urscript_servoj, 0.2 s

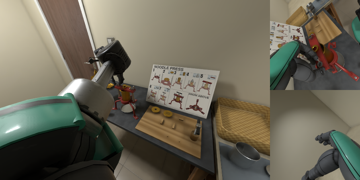R joints 6 13 62 128 87 -63 44, 387 -448 376, 71 70 11, 67 -71 21, 96, tips 15 -12 123, 21 106 124, 4 106 125, -13 107 122, -28 104 102. L joints 115 32 101 54 -96 -115 -148, 357 620 214, 1 0 -100, -38 93 0, 21, tips 26 -29 124, 21 -67 126, 6 -62 124, -10 -41 59, -21 -41 54. Torso joints 264. Base. Head 52 29. Camera 104 72 519, 49 69 -54, 78 -62 -8
servoj([0.1064, 0.2339, 1.0905, 2.2384, 1.5144, -1.1069, 0.7707]) # right
rq_move(0) # right
set_thumb([0.015, -0.012, 0.123]) # right
set_index([0.021, 0.106, 0.124]) # right
set_middle([0.004, 0.106, 0.125]) # right
set_ring([-0.013, 0.107, 0.122]) # right
set_little([-0.028, 0.104, 0.102]) # right
servoj([2.0054, 0.5590, 1.7541, 0.9388, -1.6720, -2.0152, -2.5765]) # left
rq_move(200) # left
set_thumb([0.026, -0.029, 0.124]) # left
set_index([0.021, -0.067, 0.126]) # left
set_middle([0.006, -0.062, 0.124]) # left
set_ring([-0.010, -0.041, 0.059]) # left
set_little([-0.021, -0.041, 0.054]) # left
set_torso([0.264])
set_base([0.000, 0.000, 0.0000])
set_head([0.9009, 0.5024])

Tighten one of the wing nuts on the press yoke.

servoj([0.1058, 0.2335, 1.0936, 2.2392, 1.5171, -1.1083, 0.7704]) # right
servoj([2.0044, 0.5587, 1.7514, 0.9415, -1.6796, -2.0217, -2.5907]) # left
rq_move(239) # left
set_thumb([0.018, -0.030, 0.124]) # left
set_index([0.022, -0.065, 0.125]) # left
set_middle([0.006, -0.065, 0.125]) # left
set_ring([-0.010, -0.041, 0.061]) # left
set_little([-0.021, -0.041, 0.055]) # left
set_base([0.000, 0.000, -0.0001])
